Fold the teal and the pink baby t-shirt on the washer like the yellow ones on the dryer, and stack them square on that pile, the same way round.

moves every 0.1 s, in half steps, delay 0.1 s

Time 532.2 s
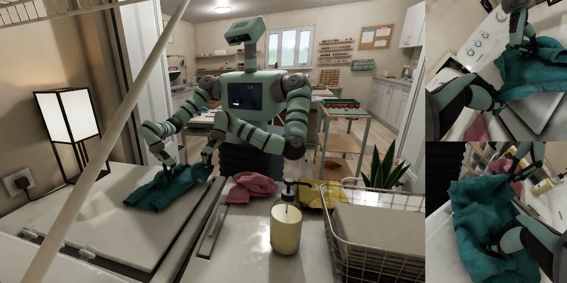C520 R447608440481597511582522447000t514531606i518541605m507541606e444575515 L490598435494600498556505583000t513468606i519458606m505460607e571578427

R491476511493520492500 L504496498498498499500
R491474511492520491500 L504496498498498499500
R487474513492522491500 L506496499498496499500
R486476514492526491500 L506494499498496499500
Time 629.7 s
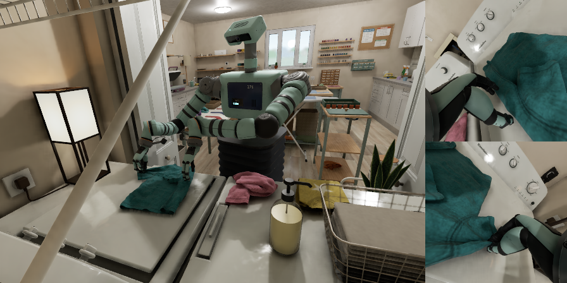C520 R414612459501600501447501415000t510530606i518538604m505542605e443586549 L471606437500600501526499596058t513496604i518425606m503426605e546556428

L502496548
L503502538
L503512525
L501522514
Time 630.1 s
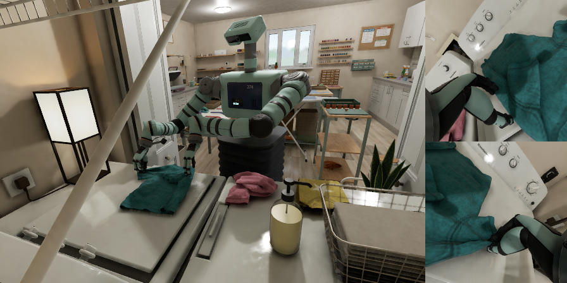C520 R414612460501600501447501415000t510530606i518538604m505542605e443586549 L471606446501600500525500597058t513496604i518425606m503426605e542557432

L502526507
L503516503
L503504503
hold
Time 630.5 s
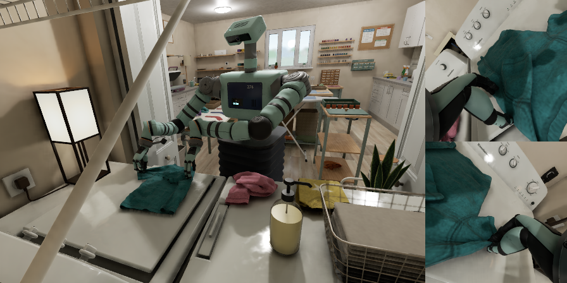C520 R414612459501600501447501415000t510530606i518538604m505542605e443586549 L471611448501600500525500597058t513496604i518425606m503426605e542560434

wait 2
L503500500
L503502500
L502504501
L502504501i499501499
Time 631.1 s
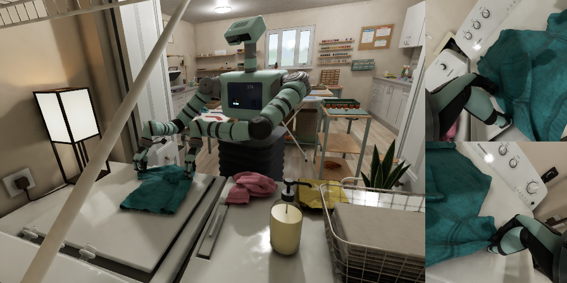C520 R414612459501600501447501415000t510530606i518538604m505542605e443586549 L471611448501600500525500597058t513496604i518425606m503426605e542560434

L503504500
hold
hold
L502504501503498500500m501499501
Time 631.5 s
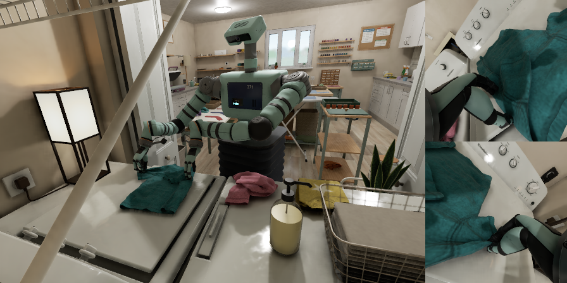C520 R414612460501600501447501415000t510530606i518538604m505542605e443586548 L471612448500600500525500597057t513496604i518425605m503426605e542560434

Li499501501
hold
Li499502501
hold
L504502501
R504494501 L504498501503502500500
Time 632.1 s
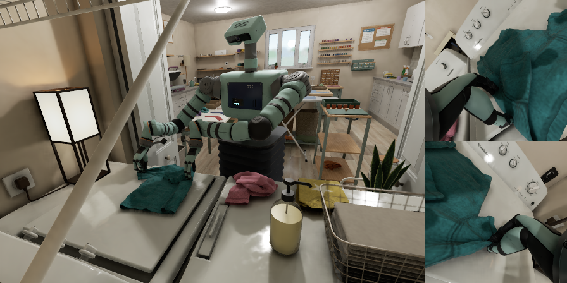C520 R414612460501600501447501415000t510530606i518538604m505542605e443586548 L471612448500600500524500597057t513496604i518425606m503426605e541560434

R506486502500498500500 L503492500500502500500
R507480501499496502500 L503486500500502500500
R509474502 L506482499500504500500
R512472502499498502500 L508478499499504502500
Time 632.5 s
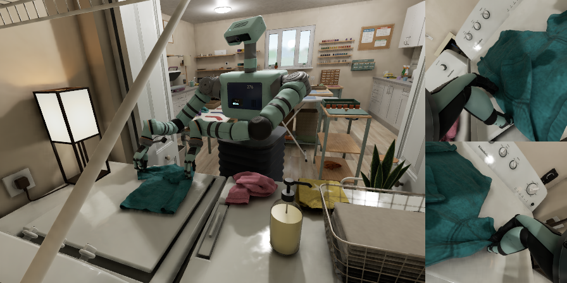C520 R414610460500600501448501415000t510530605i518538604m505542605e442585549 L471611448500600500525500597057t513496604i517427606m504425606e542560434

R514472501499496502500 L510476498499504502500i501499499
R517472501496496502500 L510476498499504502500
R518472499496496502500 L508476496499506502500
R520472498499494502500 L509474495499508502500
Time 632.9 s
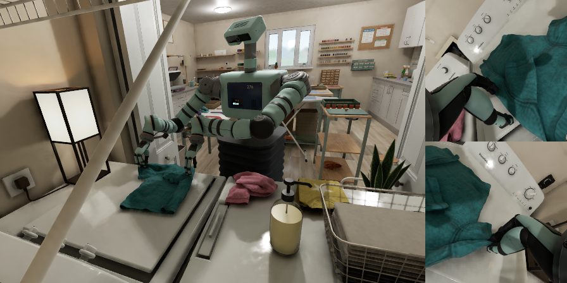C520 R416605460499600499450498414000t510530605i518538604m505542605e441584549 L472606447499600499529501596057t513496604i518426605m504425606e543558431

R524472496499494502500 L512474494497510500500
R529472495499492504500 L519474489497516500500
R535470495499492507500 L524474483497522500500
R541470494499492507500 L529474477496526502500
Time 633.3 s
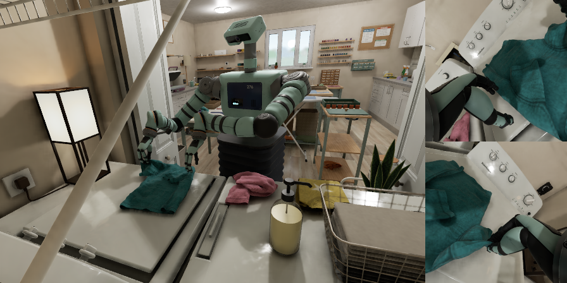C520 R421599459497600497454496411000t510530605i518538604m505542605e441583549 L474601445499600497537503593058t513496604i518426605m504425606e546555427

R546472491501490506500 L533476472496526502500
R549474491501490506500 L532478470497526500500
R549478491499492507500 L531480468497526500500
R549484491499492507500 L530482470497526500500
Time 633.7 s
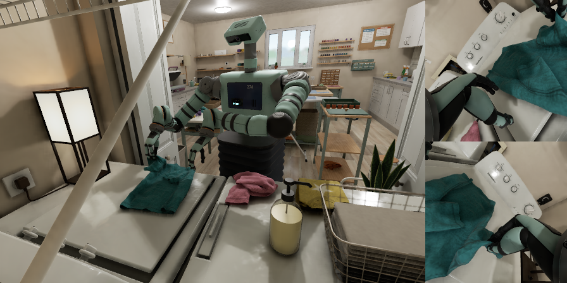C520 R430594457492600497460494408000t510530605i518538604m505542605e440583546 L480596439497600495555506584058t513496604i518426605m504425606e557553419

R548488492501492506500 L524486473496526499500
R543496491501494508500 L519490477496524499500
R539502493502498510500 L515492479498522499500
R538508495502500510500 L512494479498520499500
